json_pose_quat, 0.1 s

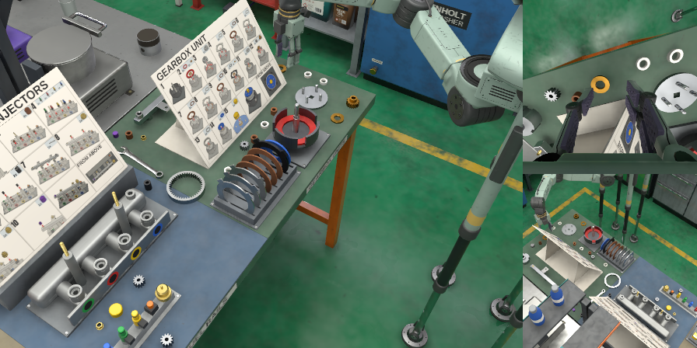R 814 -26 64, 1 7 -100, -96 29 1, 54. Base. Camera 118 1185 1143, 35 -54 -77, -84 -54 -1
{"arm": {"position": [0.814, -0.026, 0.064], "rotation": [0.024, -0.597, 0.801, 0.025], "gripper": 0.054}, "base": [0.000, 0.000, 0.000]}

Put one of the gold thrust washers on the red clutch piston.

{"arm": {"position": [0.833, -0.026, 0.065], "rotation": [0.027, -0.598, 0.801, 0.019]}}
